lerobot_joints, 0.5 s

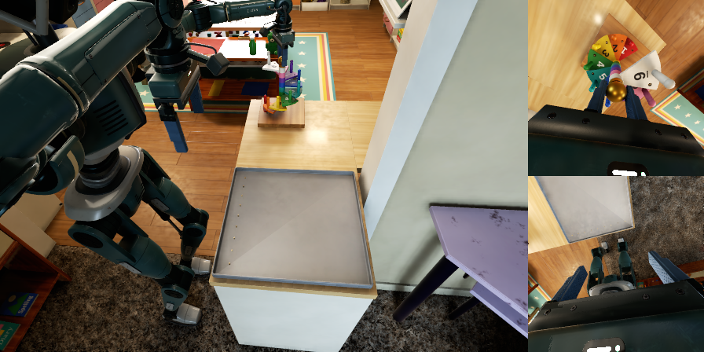R joints 129 38 -94 114 -53 96 -103, 332 -120 469, 0 0 -100, 0 -100 0, 110. L joints 80 68 -74 58 -96 94 -167, 471 583 260, -1 0 -100, -41 91 0, 32. Torso joints 457. Base. Camera 532 -547 801, -10 67 -74, 99 10 -4
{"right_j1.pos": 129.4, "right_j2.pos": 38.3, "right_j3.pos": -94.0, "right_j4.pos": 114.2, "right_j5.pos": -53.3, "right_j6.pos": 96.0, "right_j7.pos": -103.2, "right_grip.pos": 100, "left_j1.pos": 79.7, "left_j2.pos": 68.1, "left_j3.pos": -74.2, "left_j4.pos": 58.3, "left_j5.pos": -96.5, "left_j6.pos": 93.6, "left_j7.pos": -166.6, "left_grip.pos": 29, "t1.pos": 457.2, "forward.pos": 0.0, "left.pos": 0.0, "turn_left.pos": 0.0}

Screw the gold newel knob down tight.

{"right_j1.pos": 129.4, "right_j2.pos": 38.3, "right_j3.pos": -94.0, "right_j4.pos": 114.2, "right_j5.pos": -53.3, "right_j6.pos": 96.0, "right_j7.pos": -103.2, "right_grip.pos": 100, "left_j1.pos": 79.6, "left_j2.pos": 68.2, "left_j3.pos": -74.3, "left_j4.pos": 58.5, "left_j5.pos": -96.4, "left_j6.pos": 93.5, "left_j7.pos": -166.6, "left_grip.pos": 38, "t1.pos": 457.1, "forward.pos": -0.1, "left.pos": -0.2, "turn_left.pos": 0.0}
